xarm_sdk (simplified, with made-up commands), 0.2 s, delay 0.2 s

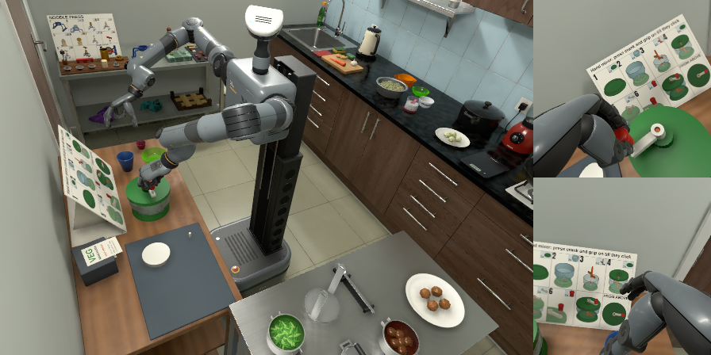R 530 -279 1052, 16 46 -88, 95 -32 0, 90, tips 17 -7 124, 28 100 125, 6 100 125, -13 40 66. L 513 61 995, 4 -18 -98, -100 7 -5, 14, tips 17 -31 123, 25 -61 125, 6 -61 124, -14 -43 56. Base. Camera 697 1022 1892, -45 -60 -66, -86 50 12
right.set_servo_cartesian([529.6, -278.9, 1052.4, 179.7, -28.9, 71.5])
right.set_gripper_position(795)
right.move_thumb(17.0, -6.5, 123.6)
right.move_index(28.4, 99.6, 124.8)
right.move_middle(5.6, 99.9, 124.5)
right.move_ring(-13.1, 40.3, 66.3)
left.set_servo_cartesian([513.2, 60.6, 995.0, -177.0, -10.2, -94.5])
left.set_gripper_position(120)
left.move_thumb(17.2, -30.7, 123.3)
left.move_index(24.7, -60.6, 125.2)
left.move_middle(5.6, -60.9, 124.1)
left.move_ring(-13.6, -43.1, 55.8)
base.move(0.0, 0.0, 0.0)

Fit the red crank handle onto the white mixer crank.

right.set_servo_cartesian([529.0, -279.2, 1052.7, 179.7, -28.9, 71.5])
right.set_gripper_position(801)
right.move_thumb(17.2, -7.1, 123.6)
right.move_index(28.3, 99.6, 124.9)
right.move_middle(5.6, 100.1, 124.5)
right.move_ring(-13.3, 40.3, 65.7)
left.set_servo_cartesian([512.7, 60.6, 994.1, -176.5, -9.6, -94.5])
left.set_gripper_position(0)
left.move_thumb(23.0, -67.9, 106.3)
left.move_index(22.7, -38.6, 115.2)
left.move_middle(5.6, -43.9, 115.1)
left.move_ring(-13.4, -42.3, 56.5)
base.move(0.1, 0.0, 0.0)
